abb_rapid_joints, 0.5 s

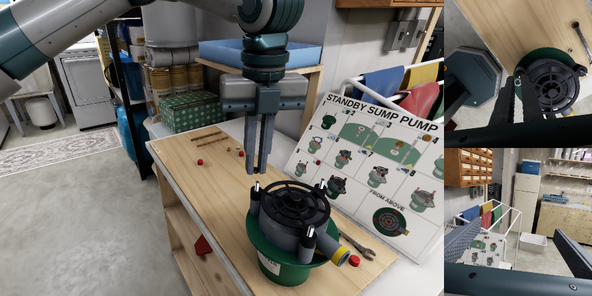R joints 46 75 8 142 -116 72 47, 520 -383 536, 98 18 -7, 18 -98 -3, 128. L joints 118 14 -107 101 -65 77 145, 537 -12 241, 0 1 -100, 90 -44 -1, 12. Torso joints 661. Base. Camera 298 -293 491, 44 74 -50, 86 -52 -1
T_ROB_R: MoveAbsJ [45.9,74.6,8.2,141.7,-116.0,72.4,47.3], vmax, fine, tool0;
T_ROB_R: g_MoveTo 128.0;
T_ROB_L: MoveAbsJ [117.8,13.5,-106.5,101.0,-64.9,77.1,144.5], vmax, fine, tool0;
T_ROB_L: g_MoveTo 11.8;
Set_torso [661.0];
Set_base [0.0,0.0,0.0];

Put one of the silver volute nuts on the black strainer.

T_ROB_R: MoveAbsJ [45.8,74.6,8.4,141.7,-115.9,72.3,47.2], vmax, fine, tool0;
T_ROB_L: MoveAbsJ [116.8,12.5,-106.7,100.8,-65.8,75.9,145.2], vmax, fine, tool0;
T_ROB_L: g_MoveTo 0.0;
Set_base [0.0,-0.1,0.0];
